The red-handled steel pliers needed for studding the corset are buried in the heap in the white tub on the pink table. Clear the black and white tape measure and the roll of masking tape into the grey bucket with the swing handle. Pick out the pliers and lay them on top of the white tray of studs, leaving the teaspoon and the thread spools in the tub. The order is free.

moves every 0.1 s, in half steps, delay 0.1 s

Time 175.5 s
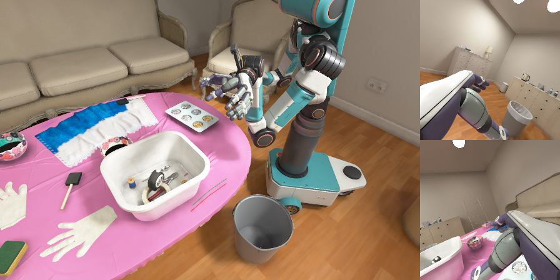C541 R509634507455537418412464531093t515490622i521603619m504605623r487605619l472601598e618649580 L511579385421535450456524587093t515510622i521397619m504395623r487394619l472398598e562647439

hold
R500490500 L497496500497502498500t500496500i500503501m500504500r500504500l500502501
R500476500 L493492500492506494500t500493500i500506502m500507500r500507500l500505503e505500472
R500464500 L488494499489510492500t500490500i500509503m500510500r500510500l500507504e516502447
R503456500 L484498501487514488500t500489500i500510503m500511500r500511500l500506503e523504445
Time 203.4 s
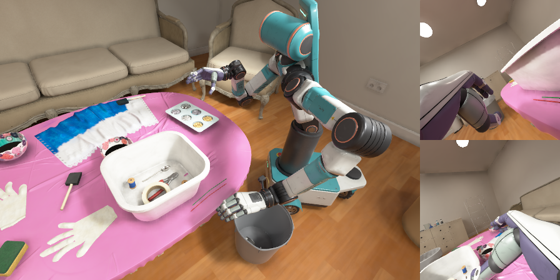C541 R495616481455537419412464532093t515490622i521603619m504605623r487605619l472601598e559673559 L519668359430569480565573521042t515481622i521424623m504424623r487424620l473424607e601581361

L452438512472516485500
L448436517469514488500
L442434522469512492500
L436430528471510499500
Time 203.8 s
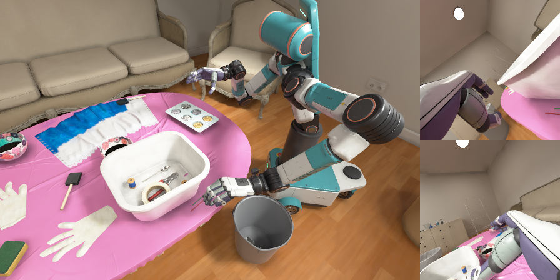C541 R495616481455537419412464532093t515490622i521603619m504605623r487605619l472601598e559673559 L509656361434570473573568500042t515481622i521424623m504424623r487424620l473424607e604574364

L427434529476510505500
L422440530485510511500
L416452531492510511500
L411464534496512509500
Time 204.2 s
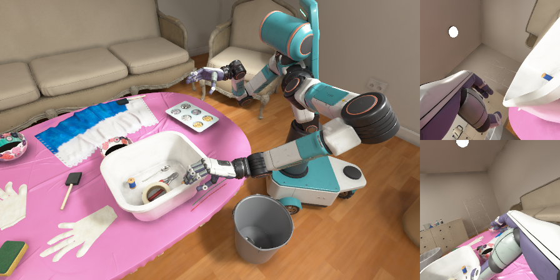C541 R495616481455537419412464532093t515490622i521603619m504605623r487605619l472601598e559673559 L489641369428562468569571483042t515481622i521424623m504424623r487424620l473424607e600575363

L408482539496514499500
L406498541495516489500
L411514537495518479500
L423526531495518472500
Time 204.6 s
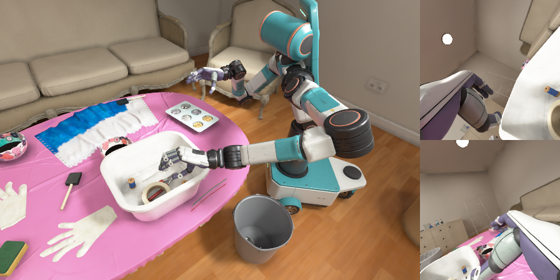C541 R495616481455537419412464532093t515490622i521603619m504605623r487605619l472601598e559673559 L469640378430566474571564472042t515481622i521424623m504424623r487424620l473424607e589585360

L442526525494514474500
L462522519495512479500
L472520515497510483500
L475518511496508485500
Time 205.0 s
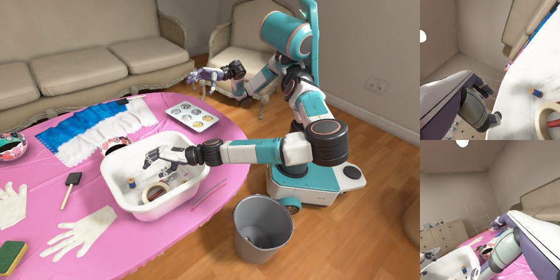C541 R495616481455537419412464532093t515490622i521603619m504605623r487605619l472601598e559673559 L459646382440577478578551463042t515481622i521424623m504424623r487424620l473424607e580591360

L475518511495508486500e468516504
R499500502 L477516511497508488500e470512503
L480514508498506489500e468494507
L480516510497506490500e462476512
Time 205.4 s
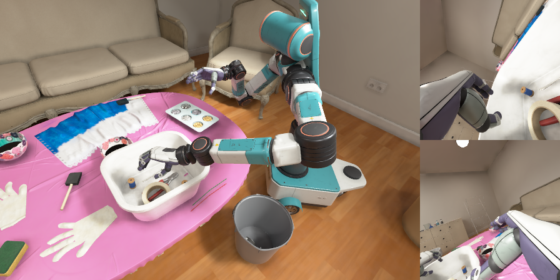C541 R495616481455537419412463532093t515490622i521603619m504605623r487605619l472601598e560672559 L455649384446581479580542458042t515481622i521424623m504424623r487424620l473424607e575593361

L480518510495506489500
L476528512496508485500
L469542515497508480500
L472554515496508482500
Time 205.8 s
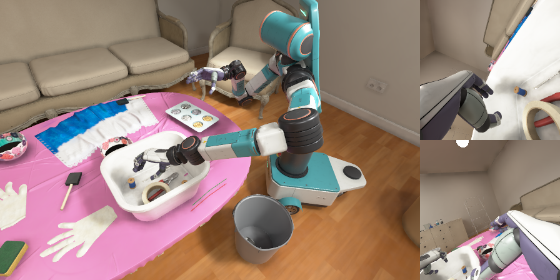C541 R495616481455537419412464532093t515490622i521603619m504605623r487605619l472601598e560672559 L449657387455587479582530451042t515481622i521424623m504424623r487424620l473424607e559583368

L479554512497506488500
L488546506499504494500
R500498500 L495538504
L500524500
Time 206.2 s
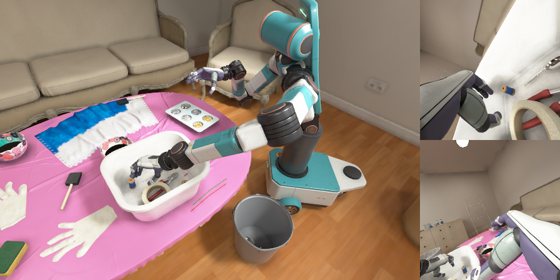C541 R495616481455537419412464532093t515490622i521603619m504605623r487605619l472601598e559672559 L446668389460589479582525448042t515481622i521424623m504424623r487424620l473424607e551587371

L500510500500500500500
hold
hold
hold
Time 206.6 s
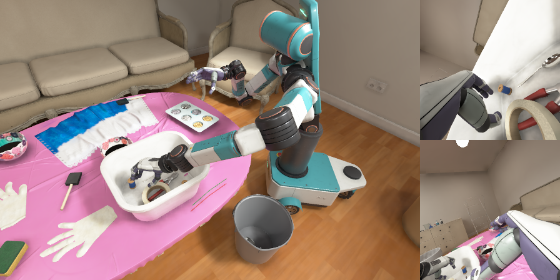C541 R495615481455537419413464532093t515490622i521603619m504605623r487605619l472601598e560672559 L446669389460589479582525448042t515481622i521424623m504424623r487424620l473424607e551588371

hold
L502498497500500500500
L505498494
L505498494
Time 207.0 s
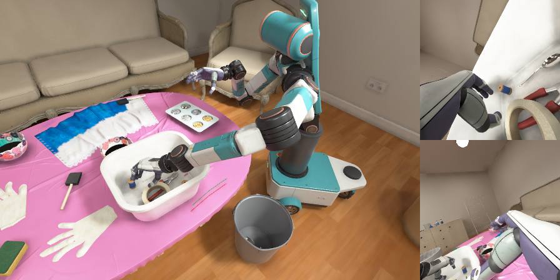C541 R495616481455537419412464532093t515490622i521603619m504605623r487605619l472601598e560672559 L446669389460589479582525448042t515481622i521424623m504424623r487424620l473424607e551588371

L504498498
hold
hold
L498500503502500494500
L498502503505500486500
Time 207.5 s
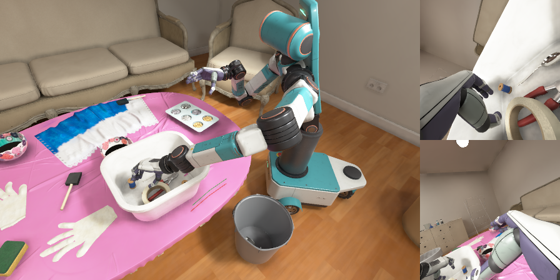C541 R495616481455537419412464532093t515490622i521603619m504605623r487605619l472601598e559672559 L446669388460589479582525448042t515481622i521424623m504424623r487424620l473424607e552588370

L496500502507500483500
L498502499508500479500
R502498501 L498504499509500474500
L496506499510500473500
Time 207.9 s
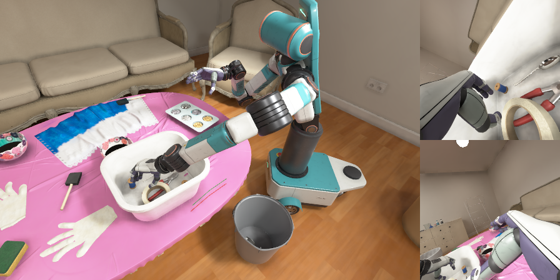C541 R495616480455537418412464532093t515490622i521603619m504605623r487605619l472601598e559672559 L447670388474595485585515449042t515481622i521424623m504424623r487424620l473424607e540576382

R500500500 L496512499511500471500
R500500500 L494514501510500473500
L496518502509500477500
L496526502507500480500e467532528
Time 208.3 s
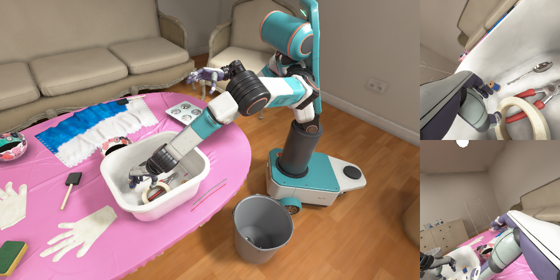C541 R495616481455537419412464532093t515490622i521603619m504605623r487605619l472601598e560673559 L446673388493599492586502450042t515481622i521424623m504424623r487424620l473424607e530575393

L500534500505500486500e481540506
L501538498503500492500
L502530497
L501524498
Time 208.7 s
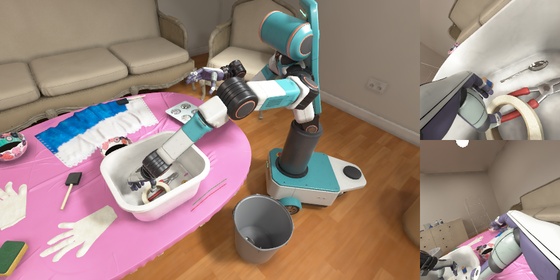C541 R495616481455537419412464532093t515490622i521603619m504605623r487605619l472601598e559673559 L446681389504600496586494449042t515481622i521424623m504424623r487424620l473424607e524584396

L502514497
hold
hold
hold
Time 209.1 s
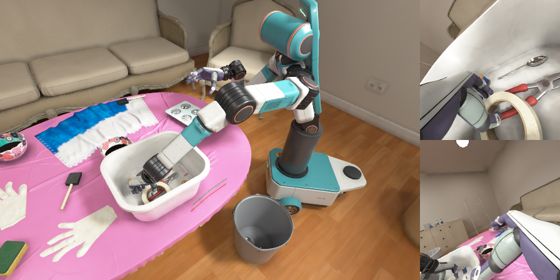C541 R495616481455537419412464532093t515490622i521603619m504605623r487605619l472601598e559673559 L446684388504600496586494450042t515481622i521424623m504424623r487424620l473424607e524585396

hold
L502496501
L501496506
hold
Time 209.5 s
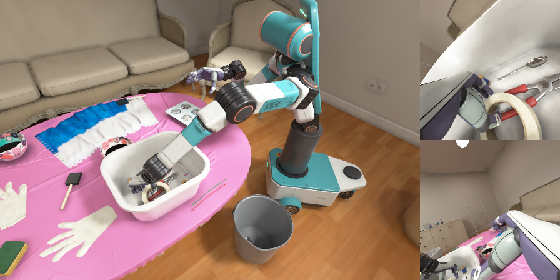C541 R495616481455537419413464532093t515490622i521603619m504605623r487605619l472601598e560673559 L446684389504600496586495449042t515481622i521424623m504424623r487424620l473424607e524585396

R500498500
hold
L501500498
Li500503500r500501500l500506501
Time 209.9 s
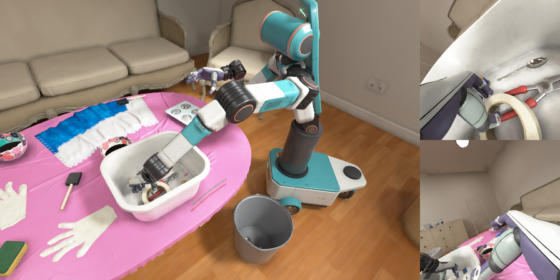C541 R495616481455537418412464532093t515490622i521603619m504605623r487605619l472601598e559673559 L446684389504600496586495450042t515481622i521424623m504424623r487424620l473424607e524585396

Lt500496500i500506500m500503500r500505500l500510501
L500498503i500507500m500504500r500506500
Lt500496500i500507500m500504500r500506500l500504500
Lt500496500i500507499m500504500r500506500l500501500
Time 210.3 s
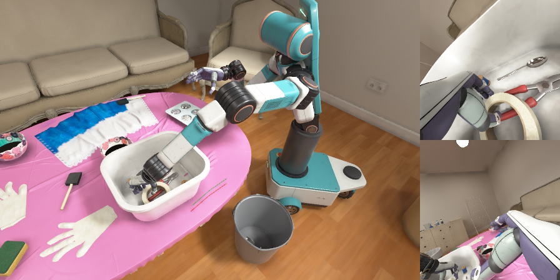C541 R495616481455537419412464532093t515490622i521603619m504605623r487605619l472601598e559673559 L446684389504600496586494450036t515478622i521429623m504426623r487428620l473433608e524585396

Lt500496500i501507499m500504500r500506500l500504500
L500498500t500496500i501506499m500504500r500506500l500506500
Lt499496500i500502500m500504500r500506500l500507500
Lt499496500i500501500m500504500r500506500l500507499
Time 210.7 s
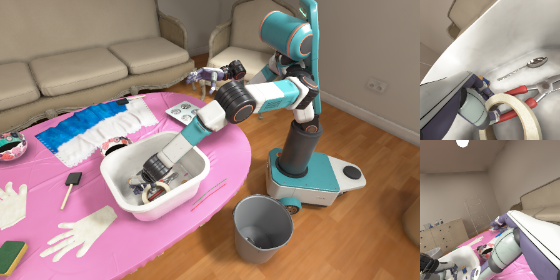C541 R495616481455537419412464532093t515490622i521603619m504605623r487605619l472601598e559673559 L446684389504600496586494450024t516474622i521438622m504432623r487436620l473438608e524585396

Lt500496500i500497500m500504500r500506500l500507499
Lt500495500m500504500r500506500
L499498502t500495500m500504500r500506500l500502500
Lt500495500i500497500m500504500r500506500l500501500
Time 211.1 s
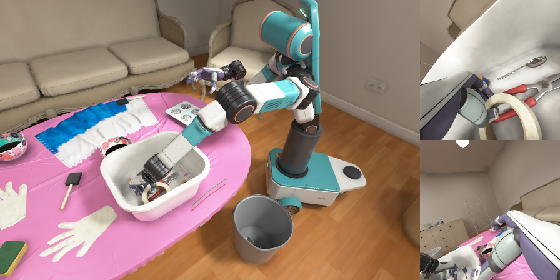C541 R495616481455537418412464532093t515490622i521603619m504605623r487605619l472601598e559673559 L447684389504600496586495450018t515469622i521435622m504436623r487443620l472446607e524585396

Lt500495500m500504500
L502498501t500498499i500498500m499500500r500501500l500499500
Lt501487495i499504499m500502499r500493499l500492501
R502498497 L501500498t503477490i499511498m500505498
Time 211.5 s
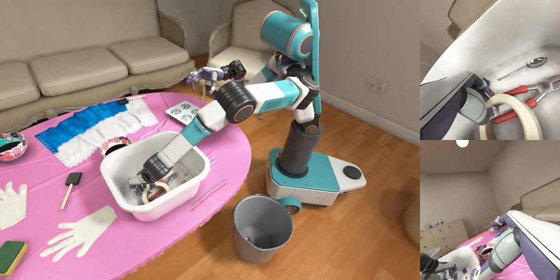C541 R495616481455537419412464532093t515490622i521603619m504605623r487605619l472601598e559673559 L446684389504600496586495449017t515467623i521433623m504439623r487447620l472446607e524585396

Lt504471486i499515496m501509496
Lt503475487m501511495
L502488501t503475488i500513497m501513495r501504499l500501500
L502474501t502481491i500510497m500511495r501503499l500501500
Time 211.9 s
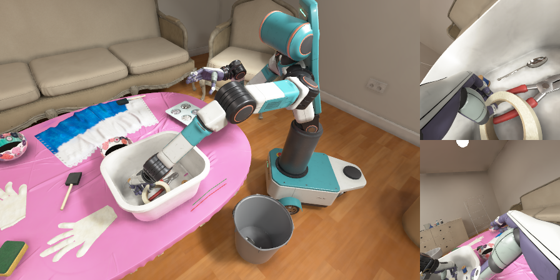C541 R495616481455537419412464532093t515490622i521603619m504605623r487605619l472601598e559673558 L446684389504600496586495449010t516462621i521436622m504437623r487440619l472438608e524584396

R502498501 L502456501499500502500t501483493i500510498m500511496
L503442500498500503500r500501500e519456491
L506428499498498506500t501480491i499511497e532444486
L510414500497498510500t502476488i499513496m501511495
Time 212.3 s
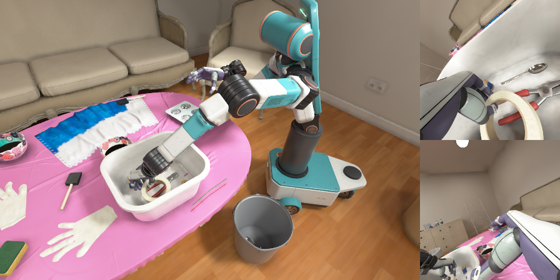C541 R495616481455537419412464532093t515490622i521603619m504605623r487605619l472601598e560672559 L447674390502600495586496450011t516463621i521437622m503438623r488443618l472439608e529575395

L517398500493496517500t502473486i499514495m501512494r500502500
R502500501 L526390499490494525500
L538386495488494531500t502473486i500515495m501513494l500501500
L547390492484492536500
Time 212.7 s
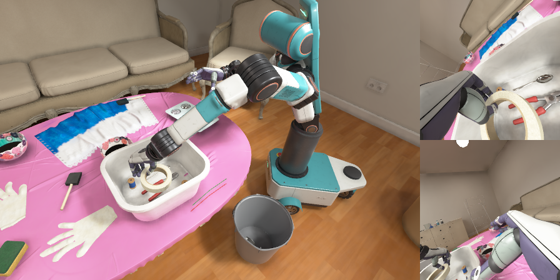C541 R495616481455537418412464532093t515490622i521603619m504605623r487605619l472601598e560672559 L449654389489599490588505452010t516462621i520437622m503438623r488445619l472439608e540561391

L559406483483490537500
L569424476483488537500
L577448465484484533500
L588470453484482526500e622520457
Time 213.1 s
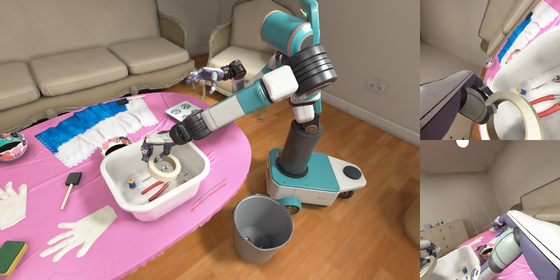C541 R495616481455537418412464532093t515490622i521603619m504605623r487605619l472601598e560672559 L461634385463590477587525457010t516462621i521437622m503438623r488445619l472440608e568553378

L594494445484480518500e610520471
L598512440488478513500e598522480
R502498501 L599528438490478507500t501474487r500499500e585522488
L595542440492476504500e573522494
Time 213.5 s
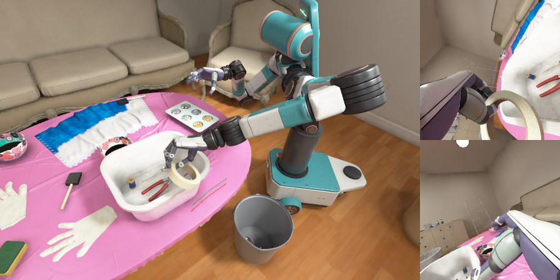C541 R495615480455537418412463531093t515490622i521603619m504605623r487605619l472601598e560672558 L481631373453580462588535467010t516462621i521437622m503438623r488445619l472440608e594559370

R499500502 L591552442493474503500e557522497
L589560446494474501500r500501500
L587568452497472500500
L586576459499470502500
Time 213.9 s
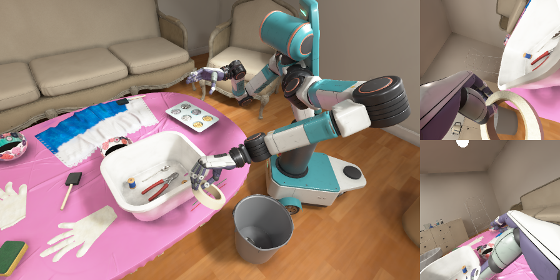C541 R495616481455537419412464532093t515490622i521603619m504605623r487605619l472601598e560673559 L503644359460576449591538484010t516462621i521437622m503438623r488445619l472440608e609567367

L585582468500468503500
L584586476502468504500t500474487i499516495m502514494r500499500
L579590486505468504500
L574592497506466505500
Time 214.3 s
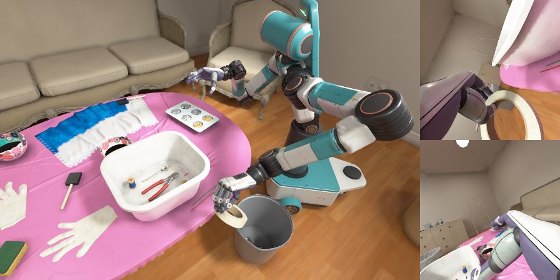C541 R495616481455537419412464532093t515490622i521603619m504605623r487605619l472601598e560673558 L522663353470575442591541506010t516462621i520437622m504438623r488445619l472440608e610576364

L573592505511464505500
L575590512514462505500r500501500
L575586519518462503500
L573582525522462501500
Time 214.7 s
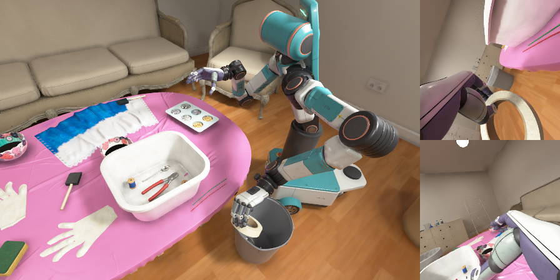C541 R495616481455537419412464532093t515490622i521603619m504605623r487605619l472601598e560673558 L537681354481579442585543530010t516462621i520437622m505438623r488444619l472440608e603585361

L572576527524460498500
L568568529528462495500t499474488r500499500
L564558531530464492500
L561550532531466491500
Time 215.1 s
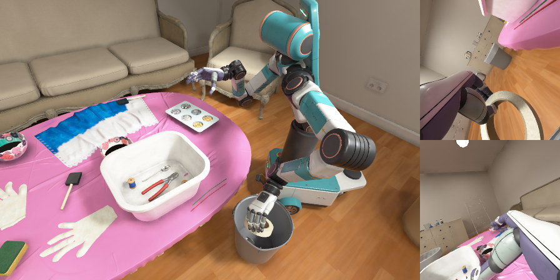C541 R495616481455537419412464532093t515490622i521603619m504605623r487605619l472601598e560673558 L555700362498590456570532563010t515463621i520437622m505438623r488444619l472440608e593597359

L558548532531466491500t500474487r500501500
L555546533533466489500
L554546531533468489500t501473486i500514496r500502499
R502498501 L551544532531472491500r500500499
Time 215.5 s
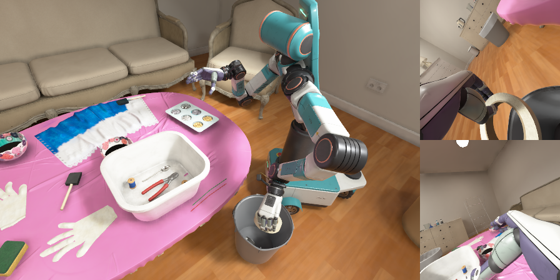C541 R495616481455537419412464532093t515490622i521603619m504605623r487605619l472601598e560673559 L568711370514597481552509585010t514463622i520438622m505438623r488444619l472440608e591599359

L543546533530474489500
Re495496506 L535548530529476491500r500502499
L527550527525480493500
R500498500 L516552529520484492500t502473486r500501500
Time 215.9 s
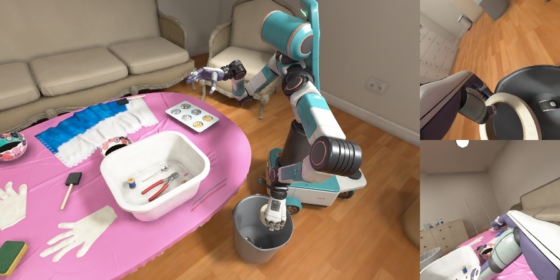C541 R495616481455537419412464532093t515490622i521603619m504605623r487605619l472601598e560672559 L577721376521598503537489592010t514463622i520438622m505438623r488444618l472440608e589601359

L506550526515488493500
L496544519510494497500
L493532513
L495516506
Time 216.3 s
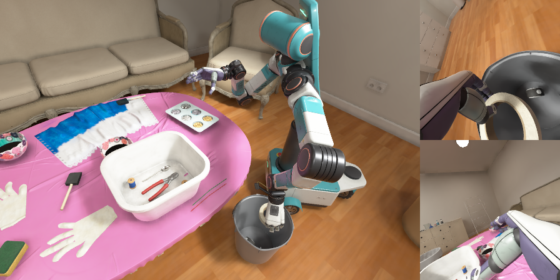C541 R495616481455537419412464532093t515490622i521603619m504605623r487605619l472601598e559672559 L578732382524596517527477593010t514463622i520438622m505438623r487444618l472440608e582609360

L499502502
hold
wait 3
L500500497
hold
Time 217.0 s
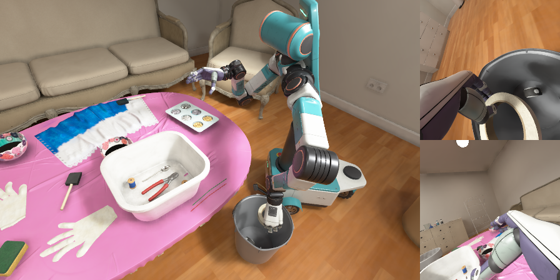C541 R495616481455537419412464532093t515490622i521603619m504605623r487605619l472601598e559672559 L578734383524596517527476593010t514463622i520438622m505438623r487444618l472440608e580611360

hold
hold
L500516503
L500536503
L502554504t502474487m500516493r501502499e478552514
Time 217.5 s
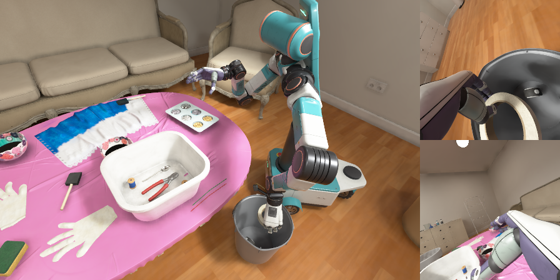C541 R495616481455537419412464532093t515490622i521603619m504605623r487605619l472601598e559672559 L578737383524596517528476593010t514463622i520438622m505438623r487444618l472440608e577615361

L502564504
L504578505
L500586507e482578529
L503592507m500515493r499500500e494582533
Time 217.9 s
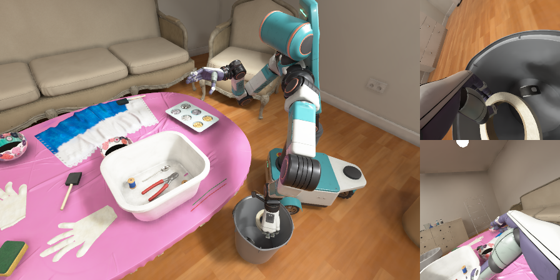C541 R495616481455537419412464532093t515490622i521603619m504605623r487605619l472601598e559672559 L578750384524596517527476593010t515463622i520438622m505438623r488445618l472440608e573626365

L502594504e506582536
L500594503e517580537
L500590503e527576537
L499580502500500500500e529570538
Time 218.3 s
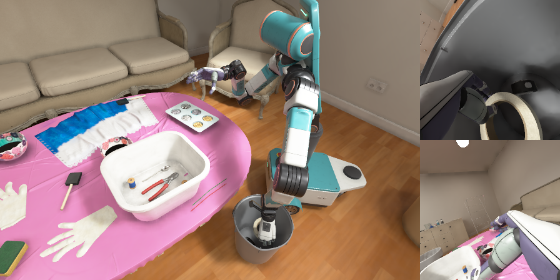C541 R495615480455537418412464531093t515490622i521603619m504605623r487605619l472601598e559672559 L579772385524595517527476593010t515463622i520438622m504438623r487445618l472440608e575644372

L498572499e522560541
L498564499e518554543
L500554500e518548540
L500544500
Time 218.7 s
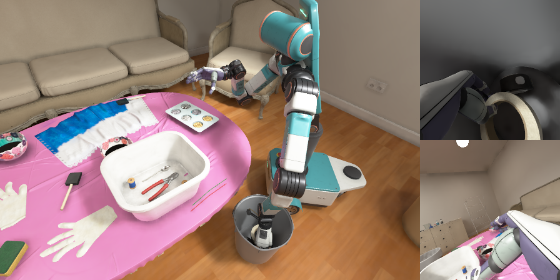C541 R495615481455537419412464532093t515490622i521603619m504605623r487605619l472601598e559672559 L578790385524595518527476593010t515463622i520438622m504438623r487445618l472440608e581661384

R501500498 L503538500
L501528498
L500518500
L499508502
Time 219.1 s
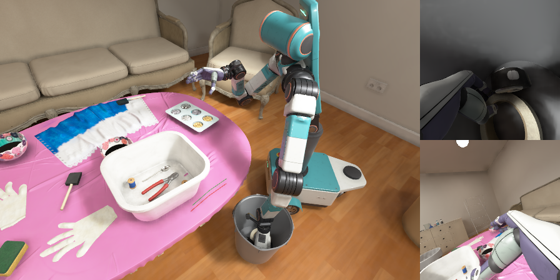C541 R495616481455537419412464532093t515490622i521603619m504605623r487605619l472601598e559672559 L579798385524595518527476593010t515463622i520438622m504438623r487445618l472440608e582666389

L500502500
hold
hold
Lt500486495i500507498m500508497
Lt501500500i501500500m500501500
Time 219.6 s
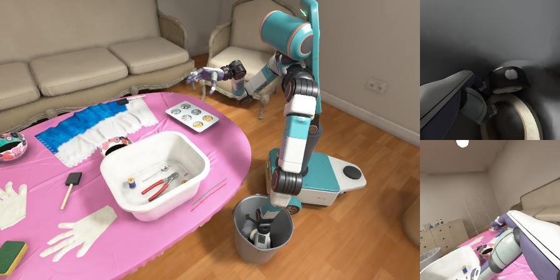C541 R495616481455537419412464532093t515490622i521603619m504605623r487605619l472601598e559672559 L579799385524596517527476593010t515463622i520438622m504438623r487445618l472440608e582667390

Lt500501500i500499500m500499500r500499500l500499500
hold
Lt500499499i499499500m500498500r500498500l500498500
Lt500500499i500499500r500498500l500498500
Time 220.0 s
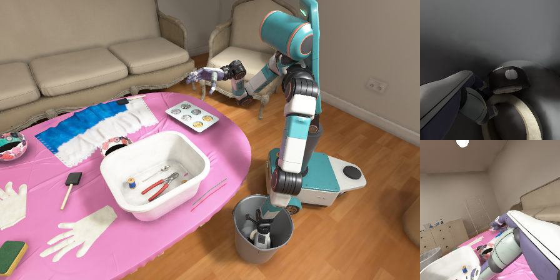C541 R495616481455537419412464532093t515490622i521603619m504605623r487605619l472601598e559672559 L579799385524595517527476593015t515466623i520436622m504437623r487444618l472440608e582667390

Lt500504499i500494500m500495500r500494500l501495500
Lt500511499i500488500m500492499r500488501l500490500
R500500500 L500500500t500510500i500490501m500494500r500490501l500490500
Lt500506501i501495501r500492501
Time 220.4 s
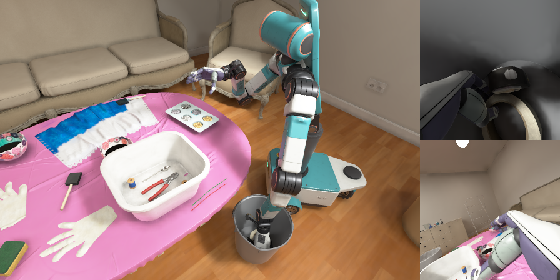C541 R495616481455537419412464532093t515490622i521603619m504605623r487605619l472601598e560672559 L579799385524595517527476593024t515470621i520430622m504432623r487438618l473434608e582667390

Li501500500
Li501502500
L500490500i500502500r500499500
R500498500 L500474500i500502500
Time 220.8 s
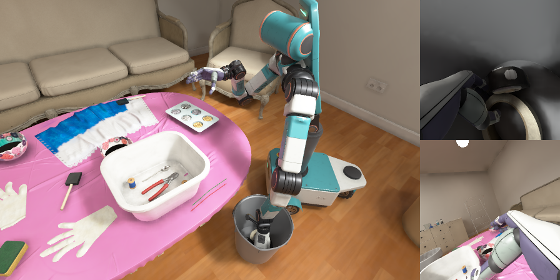C541 R495616481455537419412464532093t515490622i521603619m504605623r487605619l472601598e559672559 L579799385524595517527476593034t515476622i521426623m504429623r487430619l472428608e582667390

L500456500i500503500
L501444498
L501430498
L500418500e493434445
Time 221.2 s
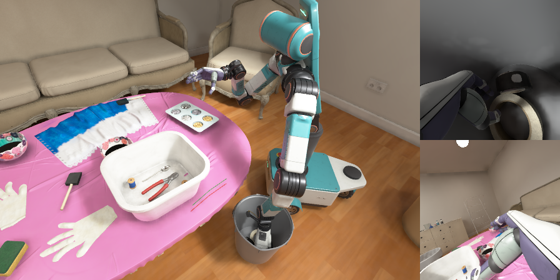C541 R495616481455537419412464532093t515490622i521603619m504605623r487605619l472601598e559672559 L579788385524596517527476593032t515476622i521429623m504429623r487429619l472428608e582657379

L500410500e491426447
L500406500e496422450
L503402500e498420454
L504402498
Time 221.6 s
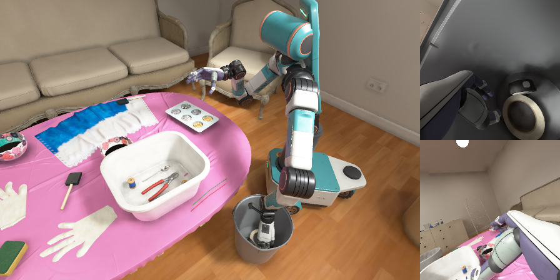C541 R495615481455537419412464532093t515490622i521603619m504605623r487605619l472601598e559672559 L579768385524596517527477593032t515476622i521429623m504429623r487429619l472428608e581640368

L505402496
L505402496
L505408496
L505416496
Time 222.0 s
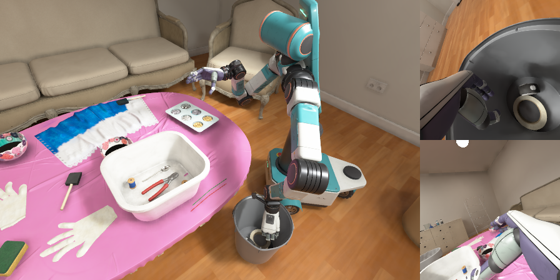C541 R495616481455537419412464532093t515490622i521603619m504605623r487605619l472601598e559672559 L579747384524596517527477593032t515476622i521429623m504429623r487429619l472428608e582621362

L506426495
L507434497
L504452498
L501478498
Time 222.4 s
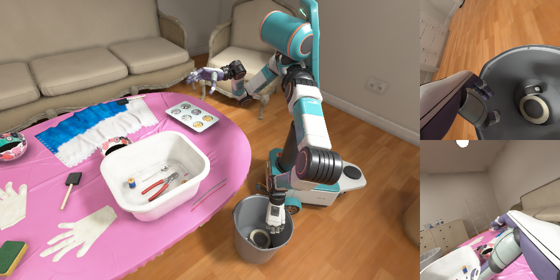C541 R495615480455537418412464531093t515490622i521603619m504605623r487605619l472601598e559672559 L581731384524596517527476593032t515476622i521429623m504429623r487429619l472428608e583608359

L499496502
hold
hold
hold
